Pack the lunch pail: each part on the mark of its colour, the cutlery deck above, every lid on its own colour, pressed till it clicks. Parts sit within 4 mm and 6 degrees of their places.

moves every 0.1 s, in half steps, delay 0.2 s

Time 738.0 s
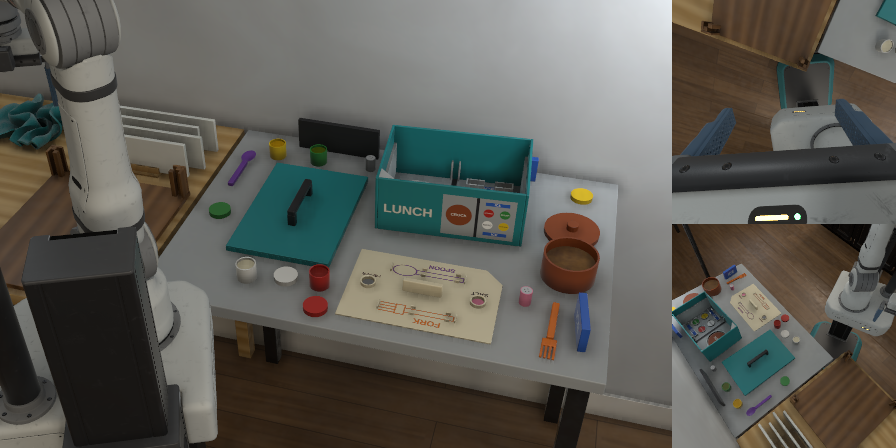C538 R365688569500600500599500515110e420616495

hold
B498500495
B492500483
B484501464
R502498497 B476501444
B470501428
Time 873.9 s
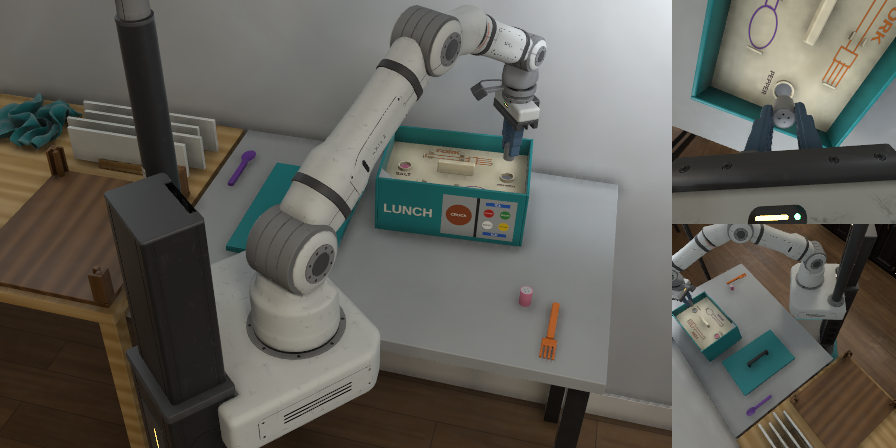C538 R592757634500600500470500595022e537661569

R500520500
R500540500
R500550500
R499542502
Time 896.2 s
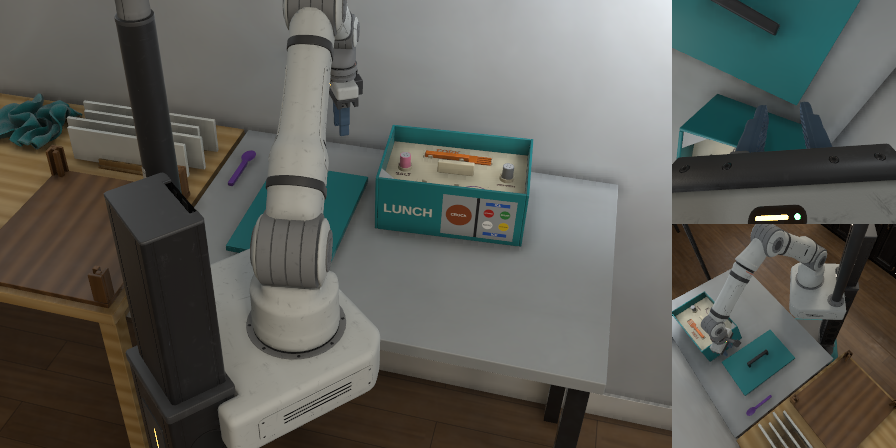C538 R498757658500600500468500595035e490649580

R374540541500436503500
R377546541502436501500
R377556541500438500500
R381562539500440500500
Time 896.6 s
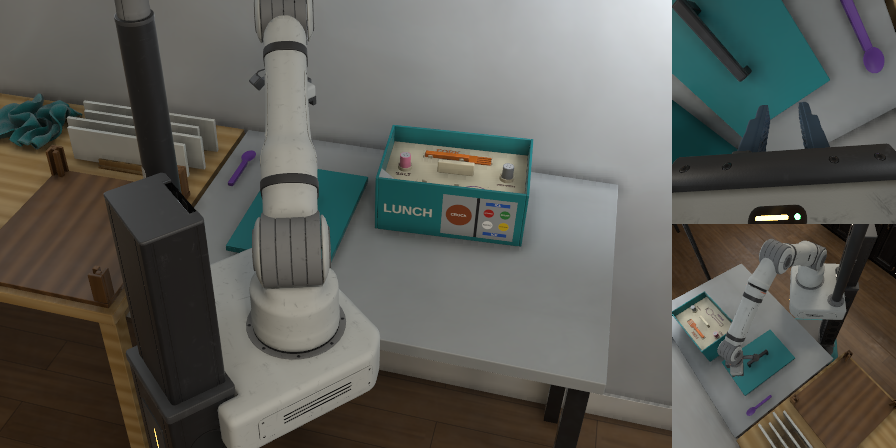C538 R472763667500600500429501571032e477658587

R394572533500452503500
R412576529500466503500
R443570519502482501500
R470554511
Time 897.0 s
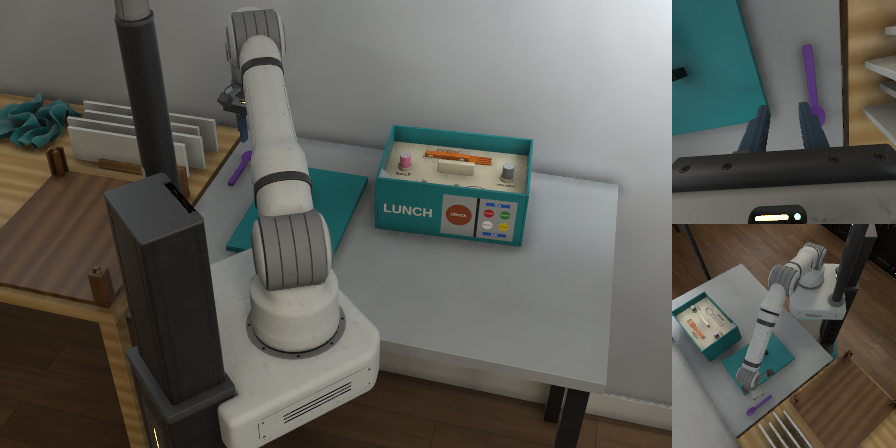C538 R447776674501600499407501536032e464673594

R492528504
hold
hold
hold
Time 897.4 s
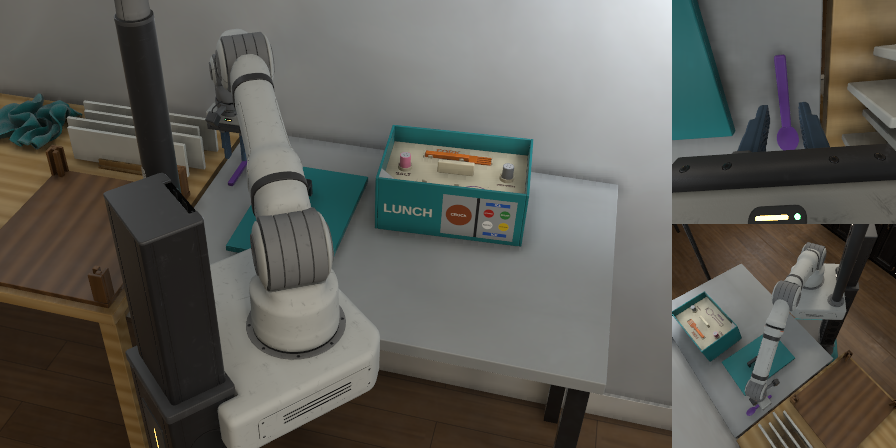C538 R439787677500600500404501528032e459684598

R501522498
R502544497500500500490
R502556497
R500546500
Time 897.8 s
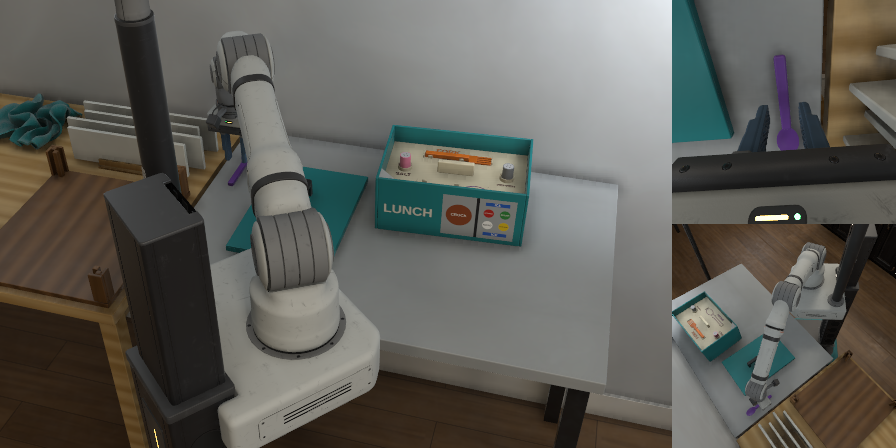C538 R439790676500600500404500529032e459685598

R500528500
hold
hold
R501498498500500500485
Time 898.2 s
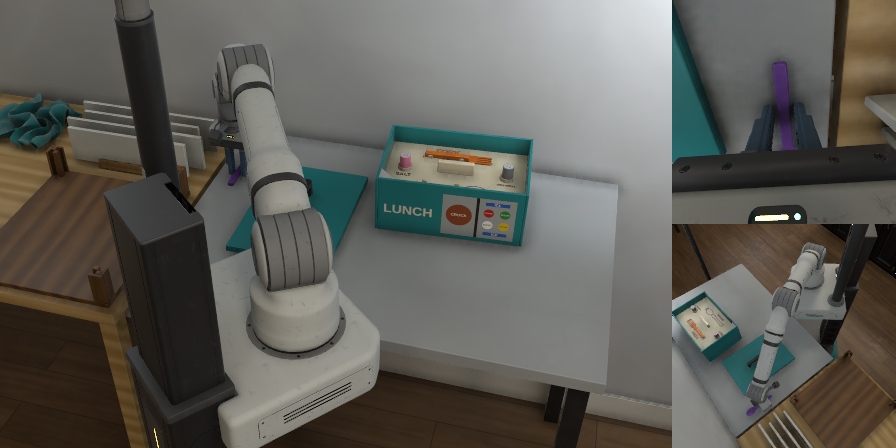C538 R440798676500600500404500528022e459691600

hold
hold
hold
hold
hold
